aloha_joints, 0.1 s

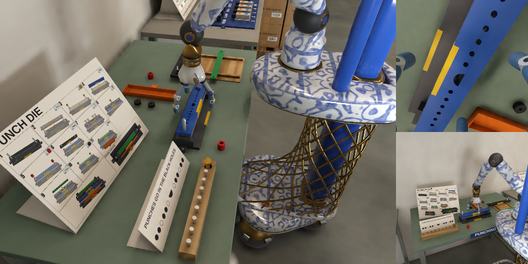R joints -54 38 -30 116 33 34 5, 424 204 899, 1 1 -100, 100 -7 1, 127, tips 0 -71 147, 62 36 147, -62 36 147. Torso joints 593. Base. Camera 227 1063 1530, 15 -73 -66, -98 -20 0
[-0.937, 0.664, -0.518, 2.018, 0.578, 0.591, 0.088, 0.90, 0.000, -0.071, 0.147, 0.062, 0.036, 0.147, -0.062, 0.036, 0.147, 0.593, 0.000, 0.000, 0.000]

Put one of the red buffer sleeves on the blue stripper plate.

[-0.978, 0.614, -0.559, 2.018, 0.533, 0.641, 0.134, 0.79, 0.000, -0.065, 0.147, 0.053, 0.031, 0.147, -0.053, 0.030, 0.147, 0.593, 0.000, 0.000, 0.000]
